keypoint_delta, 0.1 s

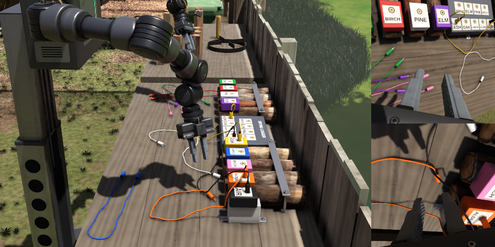R 46 717 1305, 18 94 -28, 89 -3 45, 27. L 24 555 2040, 31 85 -43, -38 -31 -87, 27. Base. Camera 1701, 0 42 91, 100 0 0

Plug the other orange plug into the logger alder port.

R507518509504497495500500502 L500500500 B500500500
